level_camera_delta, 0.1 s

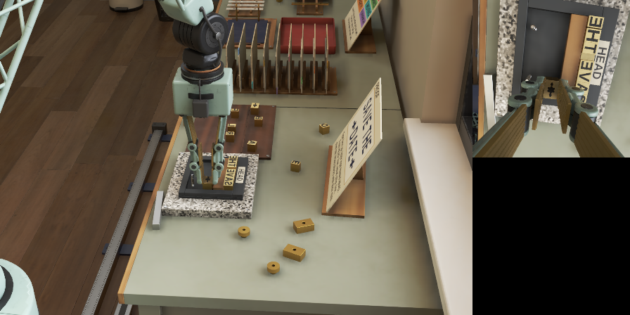R -83 861 1376, 0 100 0, 100 0 -9, 20. Base. Camera 923, -1 51 86, 100 2 0

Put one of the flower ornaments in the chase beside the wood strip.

R503502498500500500492 B500500500
